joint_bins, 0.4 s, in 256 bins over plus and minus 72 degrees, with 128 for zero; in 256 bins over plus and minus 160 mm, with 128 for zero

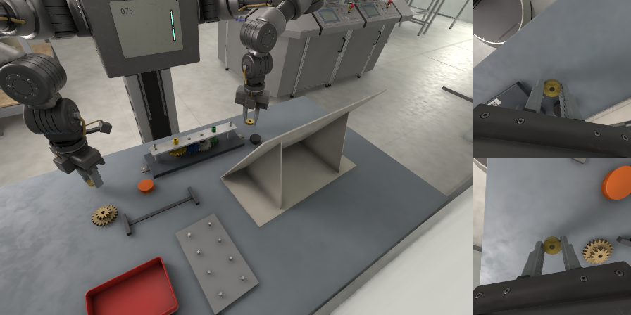R joints 113 41 -126 112 -65 8 -145, 488 -314 889, 0 0 -100, 84 55 0, 29. L joints 110 30 -117 118 -67 7 129, 464 213 896, 0 0 -100, 73 68 0, 27. Torso joints 681. Base. Camera 1010 -214 1401, -57 40 -71, 52 85 6

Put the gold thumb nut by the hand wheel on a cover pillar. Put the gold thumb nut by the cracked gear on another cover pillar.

133 112 136 133 128 136 119 41 138 126 133 127 124 141 135 41 128 128 128 128
